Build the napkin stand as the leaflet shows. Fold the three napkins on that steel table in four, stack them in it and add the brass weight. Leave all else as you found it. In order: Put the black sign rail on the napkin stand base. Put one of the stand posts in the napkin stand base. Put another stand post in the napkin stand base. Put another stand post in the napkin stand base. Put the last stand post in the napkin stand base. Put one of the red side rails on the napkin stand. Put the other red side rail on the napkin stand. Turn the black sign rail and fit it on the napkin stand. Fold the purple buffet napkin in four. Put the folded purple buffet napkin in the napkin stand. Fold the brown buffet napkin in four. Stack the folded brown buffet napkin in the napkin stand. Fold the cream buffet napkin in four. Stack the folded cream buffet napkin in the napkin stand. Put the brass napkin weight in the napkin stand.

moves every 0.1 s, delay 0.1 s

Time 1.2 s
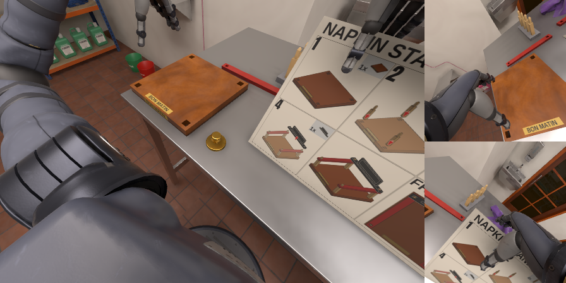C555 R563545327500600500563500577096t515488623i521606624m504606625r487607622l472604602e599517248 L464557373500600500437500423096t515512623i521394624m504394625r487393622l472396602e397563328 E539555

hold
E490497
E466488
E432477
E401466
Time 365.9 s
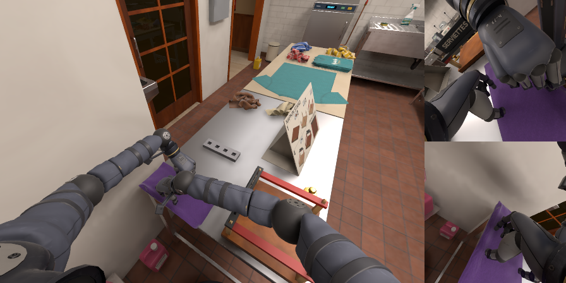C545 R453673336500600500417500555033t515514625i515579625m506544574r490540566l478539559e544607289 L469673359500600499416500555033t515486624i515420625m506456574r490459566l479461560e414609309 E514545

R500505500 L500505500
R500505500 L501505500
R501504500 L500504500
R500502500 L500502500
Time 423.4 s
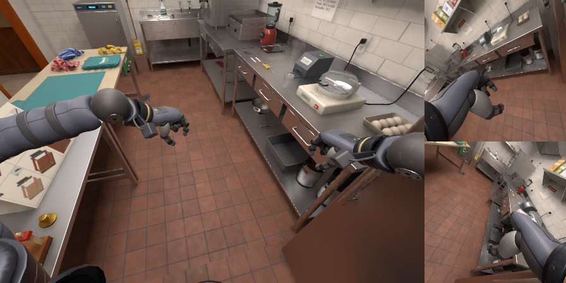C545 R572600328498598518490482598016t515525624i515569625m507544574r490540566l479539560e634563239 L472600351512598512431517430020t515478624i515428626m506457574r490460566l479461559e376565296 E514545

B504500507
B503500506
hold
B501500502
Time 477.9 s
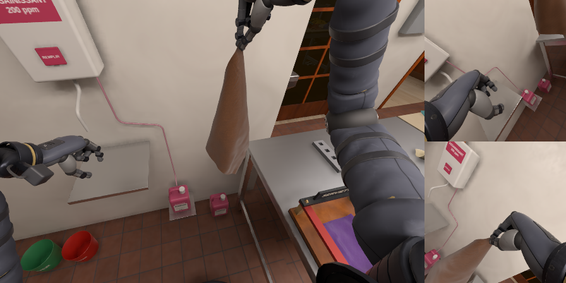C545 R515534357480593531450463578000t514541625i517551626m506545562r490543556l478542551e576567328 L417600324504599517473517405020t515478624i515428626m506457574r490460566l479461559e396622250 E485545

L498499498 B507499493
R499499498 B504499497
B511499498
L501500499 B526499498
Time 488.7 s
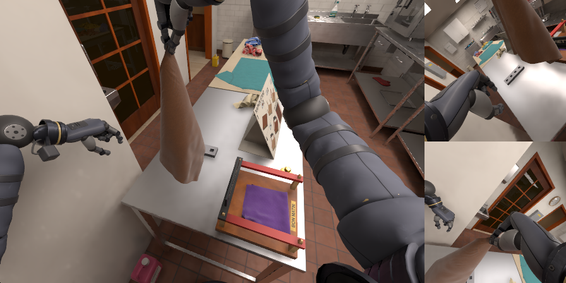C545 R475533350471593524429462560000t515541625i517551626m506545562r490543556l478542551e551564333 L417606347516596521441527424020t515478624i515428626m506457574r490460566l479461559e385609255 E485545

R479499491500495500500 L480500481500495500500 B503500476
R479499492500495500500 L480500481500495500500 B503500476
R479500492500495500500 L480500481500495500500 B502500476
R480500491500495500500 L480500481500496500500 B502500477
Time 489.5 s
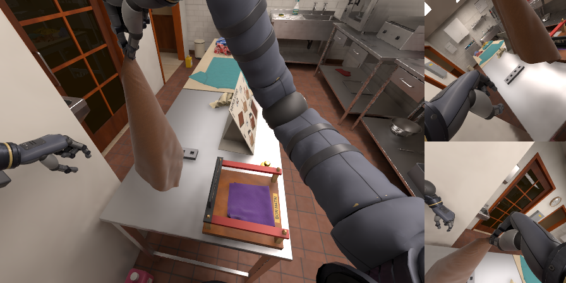C545 R457533343468593520421462548000t515541625i517551626m506545562r490543556l478542551e538562332 L400606331513596523453527416020t515478624i515428626m506457574r490460566l479461559e377609236 E485545

R483500491500496500500 L485500482500496500500 B502500480
R484499489500496500500 L486499481500496500500 B502500482
R484499489500496500500 L486500482500496500500 B502500483
R484500491500496500500 L487500484500496500500 B501500483
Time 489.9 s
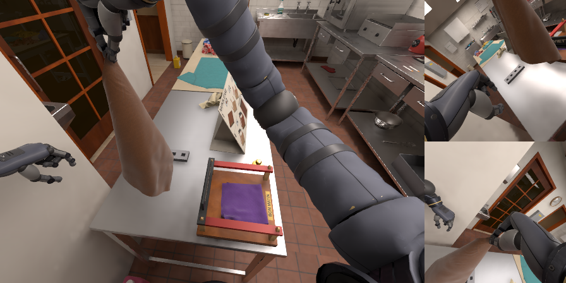C545 R449533339467593518418463543000t515541625i517551626m506545562r490543556l478542551e533561331 L393606324512596524458526413020t515478624i515428626m506457574r490460566l479461559e376609226 E485545

R486500492500496500500 L488500485499496501500 B501500484
R488500492500497501500 L489500485499497501500 B502500486
R488500492500497501500 L491500486500497500500 B502500487
R489500493500497500500 L491500487500497500500 B501500488
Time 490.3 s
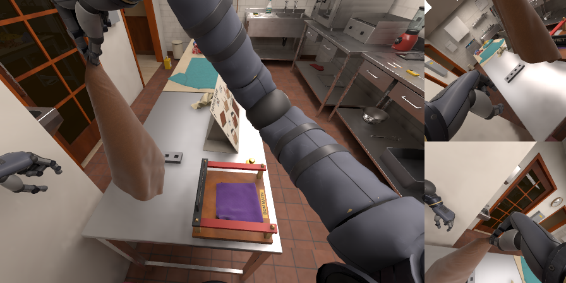C545 R442533335466593516416462539000t515541625i517551626m506545562r490543556l478542551e528560330 L387606317510597524463526411020t515478624i515428626m506457574r490460566l479461559e376609219 E485545

R490500493500497500500 L492500488500497500500 B501500489
R491499493500497500500 L493500488500498500500 B501500491
R492500494500498500500 L494500490500498500500 B501500493
R493500495500498500500 L494500492500498500500 B501500494
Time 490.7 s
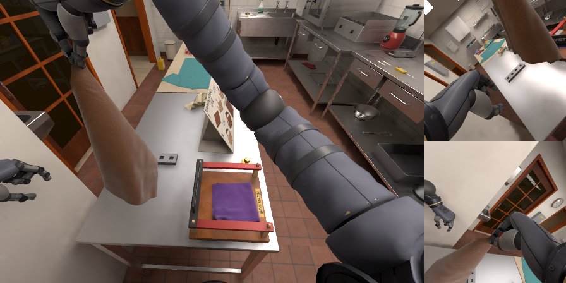C545 R438533332465593514414463535000t515541625i517551626m506545562r490543556l478542551e525560329 L384606311509596525467526409020t515478624i515428626m506457574r490460566l479461559e377609213 E485545

R494500496 L495500493 B500500495
R496500497500499500500 L496500495499499500500 B500500496
R497499497 L498500495
R497499498500499500500 L498500496500499500500
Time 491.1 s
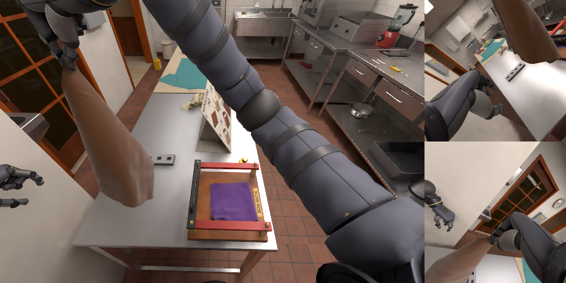C545 R435534330465593513413463533000t515541625i517551626m506545562r490543556l478542551e523559328 L381606308508597525469526409020t515478624i515428626m506457574r490460566l479461559e378610211 E485545

R498500499 L498500497
R498500498 L498500498500499500500
R499500499
hold
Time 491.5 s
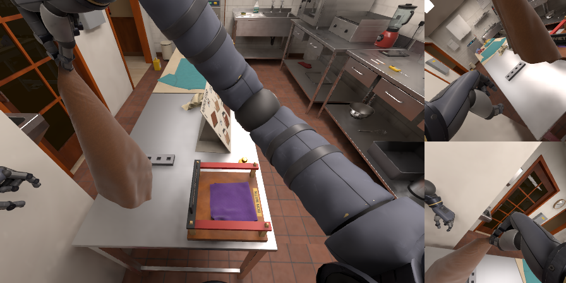C545 R434533330465593513413463532000t515541625i517551626m506545562r490543556l478542551e522559328 L380606307508597525470526408020t515478624i515428626m506457574r490460566l479461559e378610209 E485545

hold
hold
hold
hold
E506500
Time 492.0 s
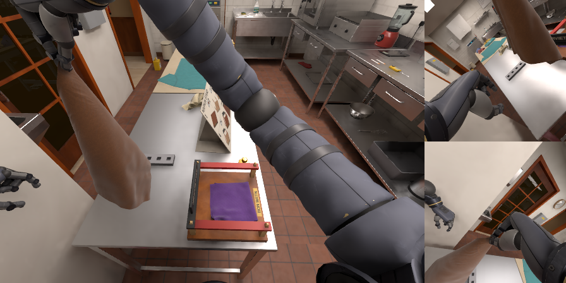C545 R434533330465593513413463532000t515541625i517551626m506545562r490543556l478542551e522559328 L380606307508597525470526408020t515478624i515428626m506457574r490460566l479461559e378610209 E485545

E527500
E557500
E585500
E597500
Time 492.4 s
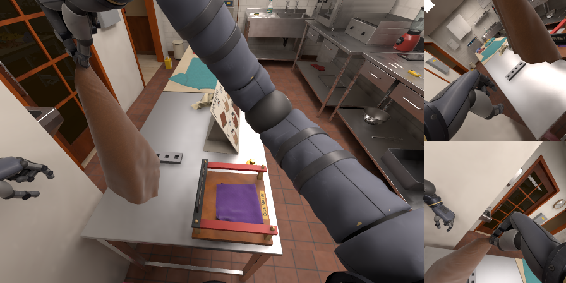C545 R443533335466593516416463540000t515541625i517551626m506545562r490543556l478542551e531559325 L388606318510597524461526411020t515478624i515428626m506457574r490460566l479461559e376610221 E490545

E587500
E558500
hold
hold
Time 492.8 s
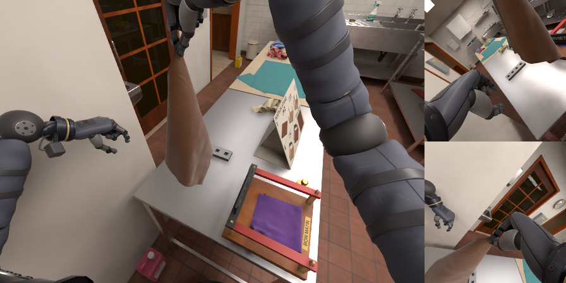C545 R485533348475593527437463568000t515541625i517551626m506545562r490543556l478542551e563559307 L427606352518597518432526431020t515478624i515428626m506457574r490460566l479461559e381610266 E512545

hold
hold
hold
hold
R501499498500496500500 L504500500498500498500t501497500i500503500
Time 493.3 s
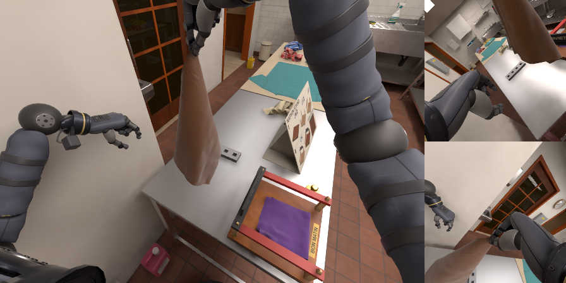C545 R489533348476593528439463570000t515541625i517551626m506545562r490543556l478542551e566559304 L432606354519597518429526434020t515478624i515428626m506457574r490460566l479461559e382610270 E514545

R502498497500492501500e509499499 L508499500496500496500t500494499i500505499
R504497496501488501500e515496497 L513499500494500494500t500498500i500502500e500498503
R506497495501485501500e517496497 L517499500493500492500t500495499i500506499m500500499r500500499e504502510
R506497495500483501500e515496497 L518499500492500491500t500502500i500499500m499500500r500500501e503504507
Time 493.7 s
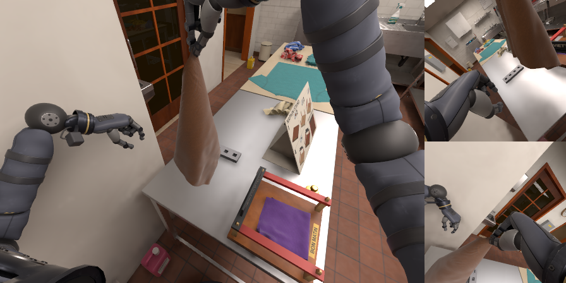C545 R490533347472592526432462563000t515541625i517551626m506545562r490543556l478542551e569559303 L435607354524596512431526433015t515474624i515432625m506457574r490460566l479461559e383610272 E514545

R506496495500483501500e513495497 L518498501491501490500t500501500i500499500m500500501r500500501e506503511
R505496495500483501500e511495497 L517498501491501491500t500502501m500500501e508504511
R504496495500482501500e505500498 L518499500491500491500
R505496495501483502500e500502500 L518499500492500491500
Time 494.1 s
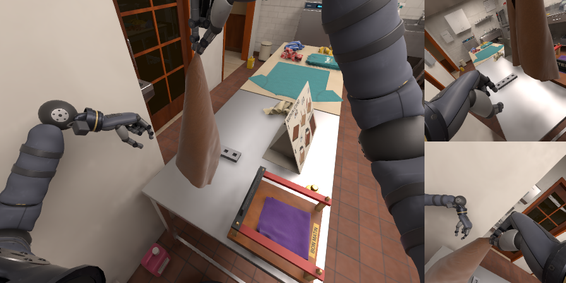C545 R492531344465592517418461541000t514541625i517551626m506545562r490543556l478542551e575556302 L444606354539592498434526429016t515475624i516432625m506457574r490460567l479461559e385611276 E514545

R505497494501483501500e495503501 L517499501492500491500
R504498495500485500500e492500502 L514500501490498490500
R502498497499488500500e493500501 L511501501488496489500
R501497498500489501500 L510500502488495489500
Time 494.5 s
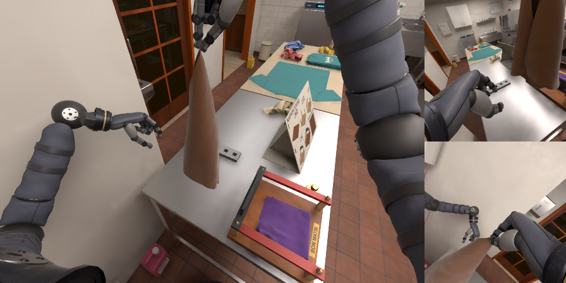C545 R494529342460591509411459520000t514541625i517551626m506545562r490543556l478542551e573556302 L451605354552585486439524424016t515475624i515432625m506457574r490460567l479461559e389613280 E514545

R502498497500489501500 L510500501488495489500
R503498496500489500500 L510500501488496489500
R503498497500489500500 L510501501488496489500
R502498498500488500500e496491500 L510501501488495489500
